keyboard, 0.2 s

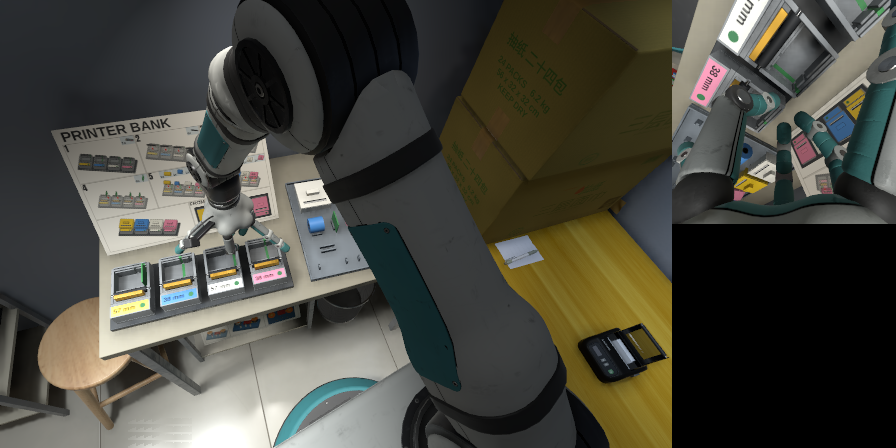R -158 712 417, 1 100 1, -7 -1 100, 25, tips 0 -21 147, 113 -36 129, 12 16 147, -12 17 146, -113 -36 129. Base. Camera 815, 8 83 55, 100 -10 0

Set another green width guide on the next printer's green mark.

> d45 r1 w16 q5
